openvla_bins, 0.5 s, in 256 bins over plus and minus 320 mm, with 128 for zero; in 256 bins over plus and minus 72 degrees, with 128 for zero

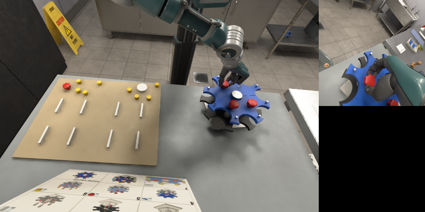R 271 -95 646, -12 61 78, 93 -20 30, 25, tips 14 26 124, 26 65 125, 7 67 125, -9 41 58, -21 39 53. Base. Camera 611, 4 -59 -81

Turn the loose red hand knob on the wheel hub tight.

128 129 128 126 162 176 26 128 128 128 128 128 128 128 128 128 128 128 128 128 128 128 128 128 128
